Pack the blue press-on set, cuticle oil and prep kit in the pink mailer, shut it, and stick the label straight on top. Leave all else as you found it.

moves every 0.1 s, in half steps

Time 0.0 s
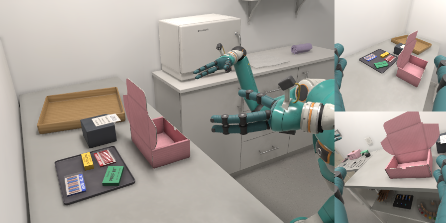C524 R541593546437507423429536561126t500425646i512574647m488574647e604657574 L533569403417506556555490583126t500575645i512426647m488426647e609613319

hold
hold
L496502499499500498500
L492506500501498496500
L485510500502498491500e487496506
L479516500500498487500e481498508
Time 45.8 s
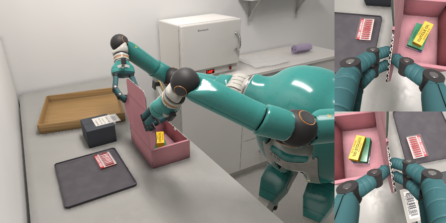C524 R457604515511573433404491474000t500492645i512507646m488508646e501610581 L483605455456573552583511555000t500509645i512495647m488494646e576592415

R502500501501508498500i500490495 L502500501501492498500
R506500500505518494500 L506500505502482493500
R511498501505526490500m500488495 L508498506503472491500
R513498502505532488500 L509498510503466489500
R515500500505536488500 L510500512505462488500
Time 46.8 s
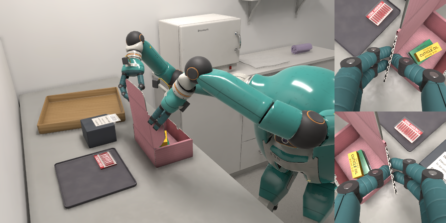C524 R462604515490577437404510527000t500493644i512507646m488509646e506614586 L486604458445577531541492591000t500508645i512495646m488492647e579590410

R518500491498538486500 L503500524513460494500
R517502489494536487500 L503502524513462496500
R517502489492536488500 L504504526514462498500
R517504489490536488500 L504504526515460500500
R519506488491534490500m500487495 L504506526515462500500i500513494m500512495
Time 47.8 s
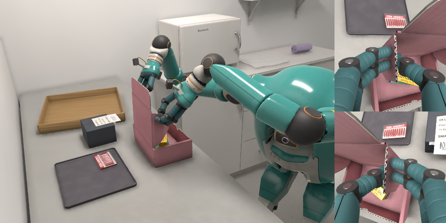C524 R470605512462570440442533574000t500492645i512508645m488508646e513623592 L490605467429570508477467592000t500510645i512494646m488494646e578589411

R545540510480502504500e551578518 L531542528508498519500e507548473
R549556517479486508500 L541558527502512522500
R545568518481480514500 L541570525500518523500
R536574515482480516500 L532576524499520523500
R529568508484482515500 L525570520495518520500
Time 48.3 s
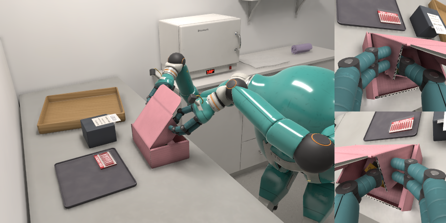C524 R482618518457552426435539565002t500490646i512509645m488509647e532651593 L501618473415552512489460591000t500510645i512494646m488493646e583604401

R522558504487484512500 L519560515496514516500
R515536500493486506500 L510540512498512509500
R507516496t500518491i500488496m500487494
hold
Lt500483491i500513495m500511495
R505508494t500516493i500489497m500489496 Lt500485493i500511496m500509496
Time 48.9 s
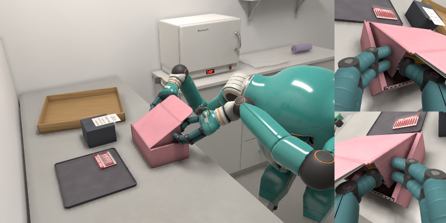C524 R485625519457544421429537560003t500490646i512510646m488509647e542663588 L504625474412544516498462592000t500511646i512493646m488494646e585611398

R503504495t500507497i500495499m500496498 L498506507t500494497i500505498m500504498
R503500495t500499500i500501500m500501500 L498502507t500501500i500499500m500499500
R501494496t500498500i500502500m500502500 L497496505t500502500i500498500m500498500
R498490494t500497500i500503500m500503500 L497492503t500503500i500497500m500497500
R496490495t500496500i500503500m500503500 L496490501500502500500t500504500i500497500m500496500
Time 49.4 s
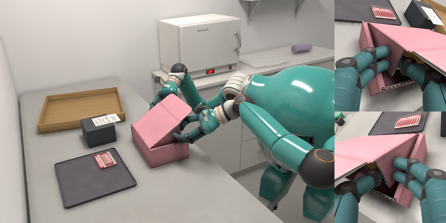C524 R485623519459545420428538558008t500487646i512513646m488512647e540661589 L504624475412545518499462592006t500513646i512490646m488491646e585610398

R498492499t500490499i500510500m500511499 L498492501t500509500i500489500m500488500
R513494509t500485499i500519500m500519499 L516494504t500516499i500479499m500478499
R532494524i500515500m500519499 L540494509t500515500i500480500m500475499
R537484539501498496500i500506500m500512499 L560486514493506504500t500510500i500488500m500483499
R527466550503496491500m500501500 L567474514484512509500t500504500i500496500m500496500
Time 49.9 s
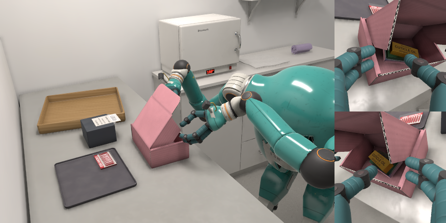C524 R490621524461546420428539557042t500472645i512530646m488532646e543660591 L511621477412544519501463593046t500530646i512469646m488466646e586609397

R494448552508492485500m500497501 L556456519473522514500m500503501
R459436545513490480500m500496501 L537444527466530518500i500501500m500505501
R430438531514490477500 L520438534463532521500
R415448515514490477500 L510434541463534521500e506424505
R407464494516492477500 L502432541463536521500
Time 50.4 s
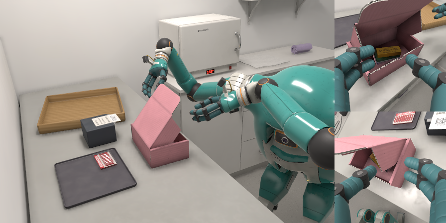C524 R478605534478560423431546555040t500471645i512528646m488528647e527633599 L521606485411536530531497595045t500532646i512470646m488469647e588593396

R403480474518492478500 L496432537463536521500
R409498452518492478500 L484436530463534521500
R422512433518494478500 L470442526463534521500
R439524420519494480500 L453454518463536521500e515446510
R455532411518494482500 L438466508464538519500e514450513
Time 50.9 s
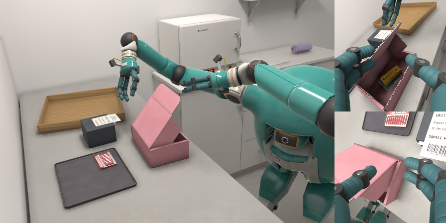C524 R457606520500575434437551558040t500471645i512528646m488528647e508608588 L515589494417531546556538574045t500532646i512470646m488470647e591575398

R471540408518492482500 L434478501464536519500e509454518
R484546409518492482500 L437488498464534521500e507452525
R496552409518492482500 L455498497472530517500e509458522
R508554412517492480500 L477502494481522512500e508474512
R517562418517492480500 L490502495488512508500e504486507
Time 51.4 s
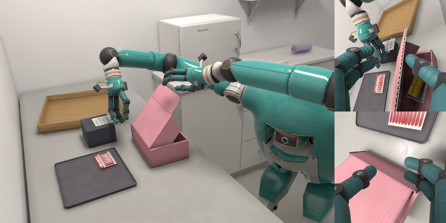C524 R454619495520583448442552562040t500471645i512528646m488528647e498589571 L501586494427534559564564542045t500532646i512470646m488470647e594564404

R525566428517494480500
R535566448514496483500
R543558469509496487500
R544542485
R538526493
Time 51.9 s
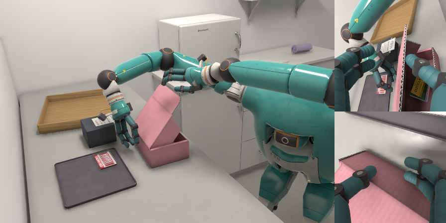C524 R464635482533585459446553566040t500471645i512528646m488528647e496583561 L501586493427534560564566540045t500532646i512470646m488470647e594563404

R524514497
hold
hold
L504514505497502503500t500497500i500502500m500503500
L507530510495506506500t500495500i500504500m500505500
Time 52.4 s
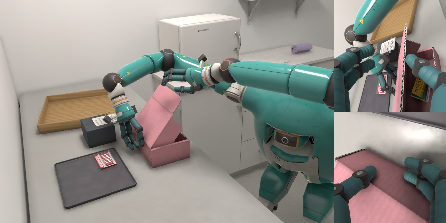C524 R467636482533585459446553565040t500471645i512528646m488528647e496585564 L501588494427534560563567539044t500531646i512470646m488470647e594564404

L503538510496506507500t500495500i500504500m500505500
L495540504495504506500t500495500i500504500m500505500
L489534497t500495500i500504500m500505500
L486524494t500495500i500504500m500505500
L490514495t500495500i500504500m500505500
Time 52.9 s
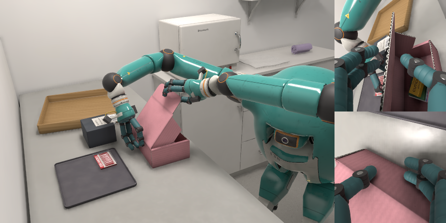C524 R467636482533585459446553565040t500471645i512528646m488528647e496585564 L500597494428533561562570535029t500523646i512476646m488478647e590571403

Lt500495500i500504500m500505500
Lt500495500i500504500m500505500
Lt500495500i500504500m500505500
Lt500495500i500504500m500505500
Lt500495500i500504500m500505500
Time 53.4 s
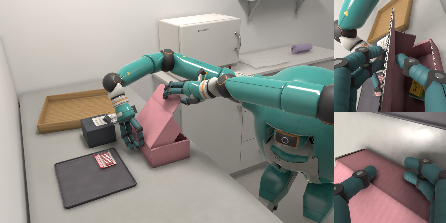C524 R467636482533585459446553565040t500471645i512528646m488528647e496585564 L500598494428533561562570535015t500515646i512482646m488485647e590572403

Lt500495500i500504500m500505500
Lt500495500i500504500m500505500
Lt500495500i500504500m500505500
Lt500495500i500504501m500506500
Lt500496500i500504500m500500499
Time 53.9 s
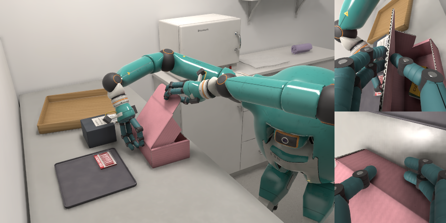C524 R467636482533585459446553565040t500471645i512528646m488528647e496585564 L500597494428533561562570535001t500508646i512488647m488491648e590571403

Lt500499500i500505500m500500499
Li500506500
L498502501499502502500t500495498i500503499m500506499
L501504502494504508500t500489495i500506497m500510497
L502506501486504515500t500484492i500510495m500512495
L503510503478508523500t500484492i500511495m500512495
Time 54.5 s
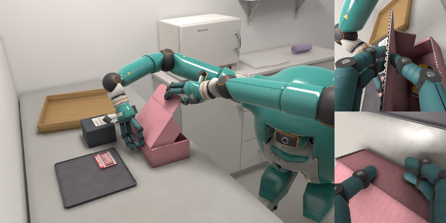C524 R467636482533585459446553565040t500471645i512528646m488528647e496585564 L500598494428532561558576529000t500506645i512490647m488492647e590573402

L503512503471510529500i500513494m500512494
L502514501468508532500m500512495
R500500500 L500516500466506533500
L498518499465506531500m500510496
L495520497463504532500i500517493
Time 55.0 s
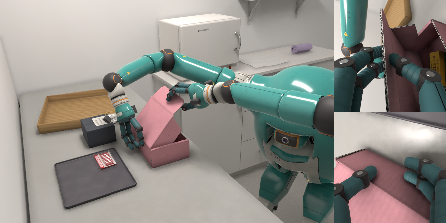C524 R467636482533585459446553566040t500472645i512528646m488528647e496585564 L501601495424527558534594501000t500506645i512487647m488494646e588577401

Rt500499500 L492524494463500532500
L489526493463498532500t500486493i500516494
L485526490462496532500e484546501
Rt500498501 L482528489462494532500e481562499
Re500500500 L485528490465492531500i500518493e482572501
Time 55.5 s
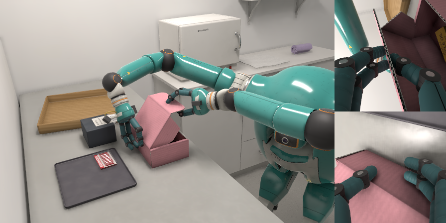C524 R467636482533585458447553566040t500472645i512528646m488528647e496585563 L500605495416520551504595469000t500505645i512487647m488492647e585587401

Rt500497501 L488528493469492530500e480610504
L490524495476494524500e484652509
L489520493482494516500i500515494e494664521
L489514493490494507500e500610521
L491510492e501540510
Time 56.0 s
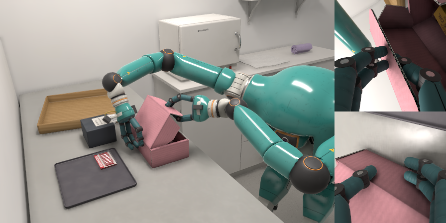C524 R467636482533585458447553566040t500471646i512528646m488528647e496584564 L499609495411511544487586451000t500506646i512489646m488492647e582620404

Rt500498500 L491508492498498499500e501508502
hold
hold
L494508493
L494506493501496496500t500488494i500511496m500509497
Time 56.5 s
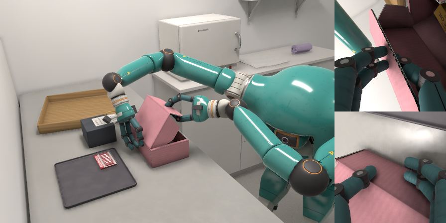C524 R467636482533585458447553566040t500471646i512528646m488528647e496584564 L499609494411510544486586451000t500506646i512489646m488492647e582621404

L496502495507498488500t500496498i500504499m500503499
L499498496513502480500t500501500i500499500m500499500
Rt500498500 L501492496519504473500t500502500i500498500m500498500
L501488498526504469500t500503500i500497500m500497500
L502484499530504468500t500504500i500496500m500497500
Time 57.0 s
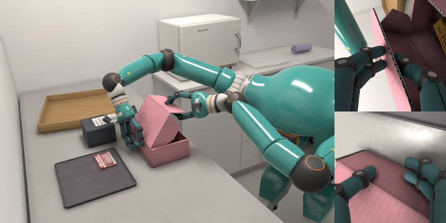C524 R467636482533585459446553566041t500470645i512528646m488528647e496584564 L499606494415520549504595468006t500509646i512485647m488487647e582618403

L502482499532502468500t500514499i500488499m500489499
L512488505526498467500t500520499i500478499m500479499
L522494512516494470500t500524500i500470498m500474499
L532494518514490469500t500516500i500480499m500485500
L534492517516486464500i500496500m500494500
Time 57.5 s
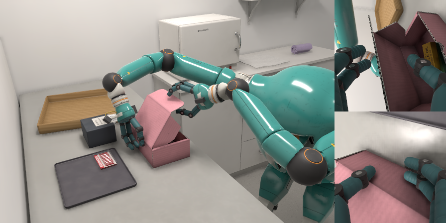C524 R467636482533585459446553565042t500469645i512528646m488528647e496584564 L505604497421535551534593489059t500535646i512456646m488463646e581613405

Rt500500501 L527480513517486459500i500506501
L513468509520486455500i500508501m500501500
Rt500501500 L494464502521484452500
L480464495521484450500i500502500
L474466491523484450500
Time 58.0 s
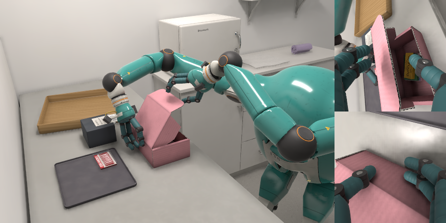C524 R467636482533585459446553565041t500470646i512528646m488528647e496584564 L504596497435558549571569513056t500537646i512464647m488464646e576601413

L472470490523484450500e484464544
L467474489523482450500
L466478489521484450500
L461486487521484452500
L458498483520484455500
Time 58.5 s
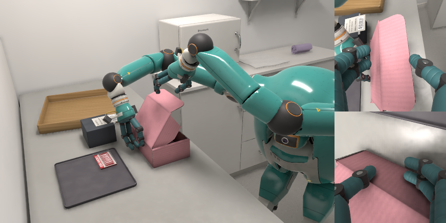C524 R467636482533585459446553565041t500470646i512528646m488528647e496585564 L495591494459572555590524536056t500537646i512464647m488464646e572590427

L462510484516486464500
L469518488512490476500
L483514491505494488500
hold
L499500498500498500500
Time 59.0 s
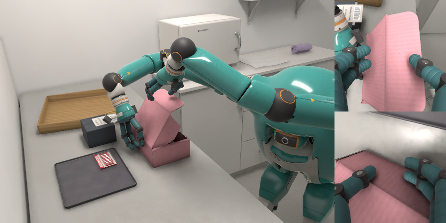C524 R467636482533585459446553565041t500470646i512528646m488528647e496585564 L490594492467574558590507542056t500537646i512464647m488464646e571585436

hold
L500504500
L508520500498496501500
L520538503498492501500
L529552508501492502500
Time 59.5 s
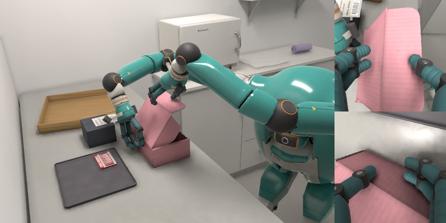C524 R467636482533585459446553565041t500470646i512528646m488528647e496585564 L493599492464574557588507546056t500537646i512464647m488464646e571591431

L536560515499496504500
L529554514496500507500
L520540511493502511500
L512528507492502515500t500501499e504530484
L507522502491500517500e504528486
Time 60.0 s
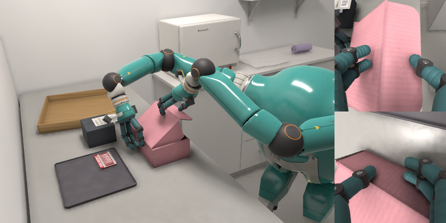C524 R467636482533585459446553565041t500470646i512528646m488528647e496585564 L499610495456573553587519546056t500537645i512464647m488464646e572604422

L502520501490500515500e506518486
L501518502490500515500
L498516501491500517500
L497516497492500517500t500500501
L493516496492500517500t500499501
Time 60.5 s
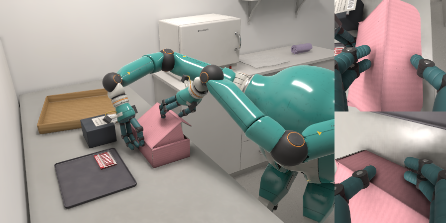C524 R467636482533585459446553565041t500471646i512528646m488528647e496584564 L499615495445569547582536544058t500539645i512464647m488464646e574608418

L488520493492500515500
L476524488495500510500
Rt500501500 L468530482t500497500
L477536486503500495500t500496500
L492536494507500488500
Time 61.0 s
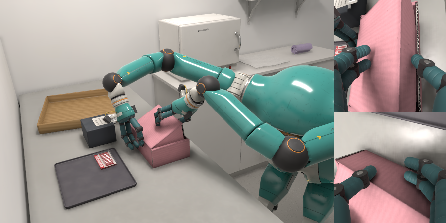C524 R467636482533585459446553566041t500471646i512528646m488528647e496584564 L494622493443568546582538543059t500540646i512464647m488463646e574612417

L500526500508500485500t500495500
L503516503508500483500t500496499i500503500m500505500
L503510503509500481500t500493499i500505500m500509500
L503508503509500481500m500509500
L505508503509500481500
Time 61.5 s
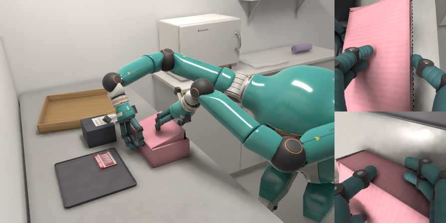C524 R467636482533585459446553566040t500471646i512528646m488528647e496584564 L495625493453572551586524546057t500538646i512468647m488459647e574613419

Rt500500499 L506508505509500481500t500494499i500502499m500510499
L503510503508500483500t500493499i500502499m500512499
Rt500499500 L501510504508500485500t500492499i500503499m500513499
L501510502508500485500t500495500m500509500
L501510502508500485500t500501500i500498500m500502500
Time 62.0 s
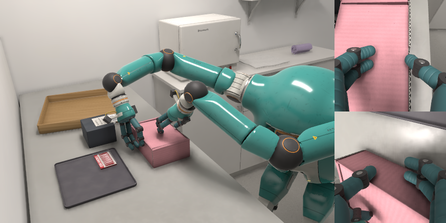C524 R467636482533585459446553566041t500471645i512528646m488528647e496584564 L496627493462574555588510547044t500530645i512471646m488467646e573613421

L501510502507500488500t500507501i500493501m500496501
R500500500 L502512501505500488500
L501514502503500491500m500496502
hold
hold
